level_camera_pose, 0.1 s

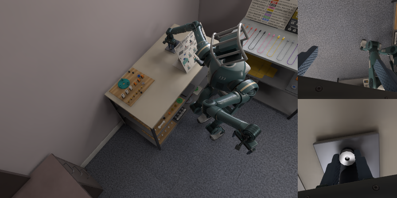R 12 1508 1519, 2 100 -1, -80 2 60, 28. L 373 1170 333, 0 100 0, -48 0 88, 110. Base. Camera 1548, -13 85 50, 99 15 0
R503877630502600499420502560028 L593792333500600500452500588110 B500500500

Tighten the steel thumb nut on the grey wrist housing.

R503877630502600498452502587026
